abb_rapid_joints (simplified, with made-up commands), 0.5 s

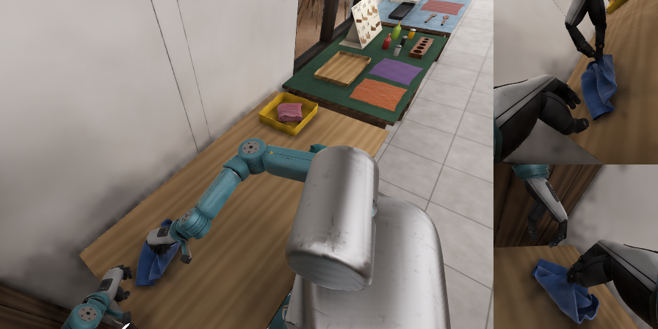R joints 91 14 -94 92 32 -64 83, 590 47 929, 21 15 -96, 95 20 24, 0, tips 14 42 125, 21 48 125, 6 49 126. L joints 90 37 -92 65 119 -42 -47, 646 169 899, 9 -14 -99, -52 84 -17, 33, tips 15 -23 124, 21 -71 125, 4 -71 125. Torso joints 268. Base. Camera 152 233 1719, 29 -60 -75, -93 -36 -7
T_ROB_R: MoveAbsJ [90.8,13.8,-93.9,92.3,32.2,-64.4,83.0], v10, fine, tool0;
T_ROB_R: g_MoveTo 0.0;
T_ROB_R: Set_thumb [14.5,42.3,124.6];
T_ROB_R: Set_index [20.7,48.3,124.7];
T_ROB_R: Set_middle [5.7,49.1,126.3];
T_ROB_L: MoveAbsJ [90.1,36.7,-92.3,64.7,119.4,-42.0,-47.1], v10, fine, tool0;
T_ROB_L: g_MoveTo 33.4;
T_ROB_L: Set_thumb [14.9,-22.6,124.0];
T_ROB_L: Set_index [21.1,-71.2,125.0];
T_ROB_L: Set_middle [4.1,-70.7,125.1];
Set_torso [267.7];
Set_base [0.0,0.0,0.0];

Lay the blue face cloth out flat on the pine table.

T_ROB_R: MoveAbsJ [93.6,16.0,-92.9,96.6,33.3,-65.8,84.1], v60, fine, tool0;
T_ROB_R: Set_thumb [18.8,71.4,110.6];
T_ROB_R: Set_index [19.0,32.5,116.8];
T_ROB_R: Set_middle [4.9,36.6,119.6];
T_ROB_L: MoveAbsJ [90.2,36.8,-92.3,64.8,119.4,-42.0,-47.0], v10, fine, tool0;
T_ROB_L: g_MoveTo 33.1;
T_ROB_L: Set_thumb [15.0,-22.4,124.0];
T_ROB_L: Set_index [21.1,-71.3,125.0];
T_ROB_L: Set_middle [4.1,-70.8,125.1];
